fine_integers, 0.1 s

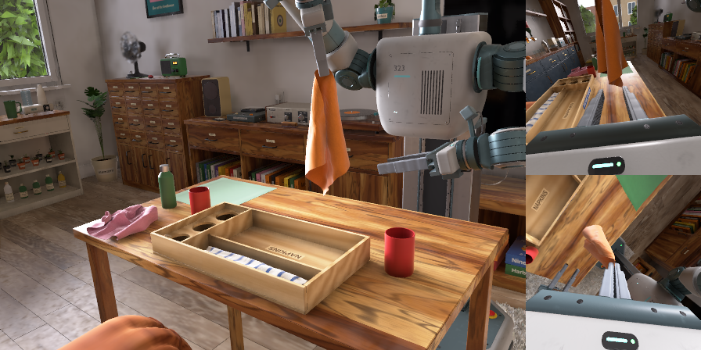R 475 -102 397, -42 -8 -90, -74 -55 39, 2. L 471 69 172, 1 -97 -26, -100 -1 0, 44. Base. Camera 1415 495 460, -73 -63 -28, -64 77 -6
47525,-10154,39655,24994,-13149,-4948,179,47109,6906,17228,14036,-13972,10791,4387,0,0,0

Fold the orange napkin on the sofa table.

47931,-10973,39657,24332,-14846,-4663,0,47278,5686,17422,14368,-14047,10750,4087,-1,-22,4
